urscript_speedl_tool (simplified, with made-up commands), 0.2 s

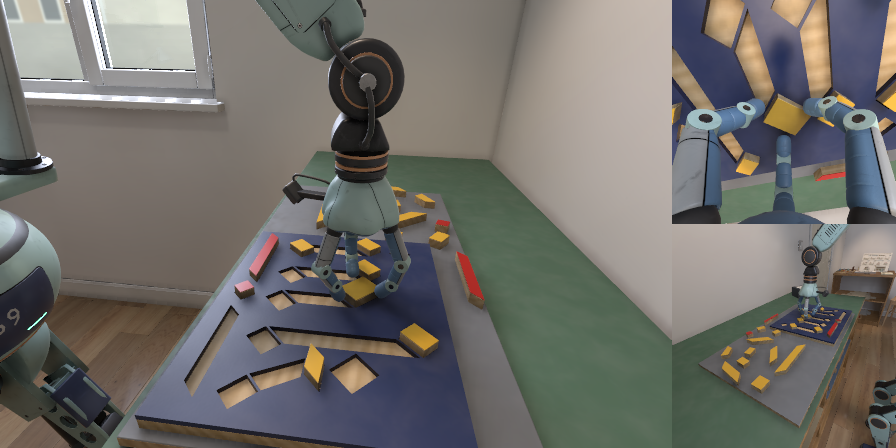R 34 271 396, 2 100 2, 79 -3 61, 47, tips 0 -31 147, 28 16 147, -27 16 147. Base. Camera 324, 1 43 90, 100 -2 0

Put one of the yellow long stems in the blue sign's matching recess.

speedl(in_tool([0.000, 0.002, -0.095, 0.06, -0.01, 0.00]), a=5)
rq_move(170)
set_thumb([0.000, 0.000, 0.000])
set_index([0.000, 0.000, 0.000])
set_middle([0.000, 0.000, 0.000])
set_base([0.000, 0.000, 0.00])
